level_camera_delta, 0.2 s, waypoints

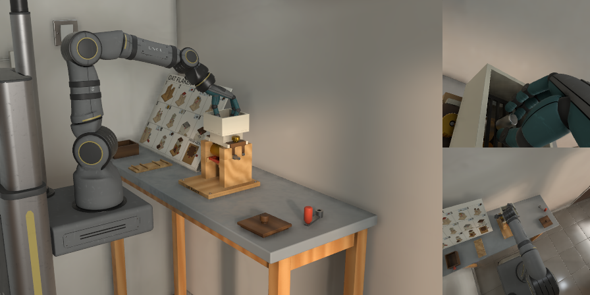R 11 401 1691, 7 100 1, 99 -7 11, 21, tips 12 22 105, 20 57 106, 5 56 105. Base. Camera 610, 0 28 96, 100 1 0

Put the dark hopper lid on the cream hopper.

R499482500500500500505t500496500i500504500m501505500 B501499500
